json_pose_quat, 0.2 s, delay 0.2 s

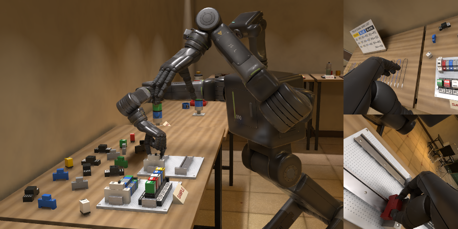R 421 -104 63, 11 17 -98, -82 58 1, 10, tips 16 28 124, 15 62 126, 7 45 63, -10 42 56, -22 42 51. L 487 232 338, 0 0 -100, -100 0 0, 96, tips 15 12 123, 21 -106 124, 4 -106 125, -13 -107 122, -28 -104 102. Base. Camera 901 1178 502, -39 -90 -20, -92 40 -3
{"right": {"position": [0.421, -0.104, 0.063], "rotation": [0.085, -0.456, 0.884, 0.050], "gripper": 0.010, "thumb": [0.016, 0.028, 0.124], "index": [0.015, 0.062, 0.126], "middle": [0.007, 0.045, 0.063], "ring": [-0.010, 0.042, 0.056], "little": [-0.022, 0.042, 0.051]}, "left": {"position": [0.487, 0.232, 0.338], "rotation": [0.001, 0.707, -0.707, 0.001], "gripper": 0.096, "thumb": [0.015, 0.012, 0.123], "index": [0.021, -0.106, 0.124], "middle": [0.004, -0.106, 0.125], "ring": [-0.013, -0.107, 0.122], "little": [-0.028, -0.104, 0.102]}, "base": [0.000, 0.000, 0.000]}

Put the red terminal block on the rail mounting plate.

{"right": {"position": [0.420, -0.104, 0.041], "rotation": [0.087, -0.456, 0.884, 0.049], "gripper": 0.000, "thumb": [0.016, 0.042, 0.120], "index": [0.017, 0.048, 0.121], "little": [-0.021, 0.041, 0.052]}, "left": {"position": [0.485, 0.232, 0.338]}}
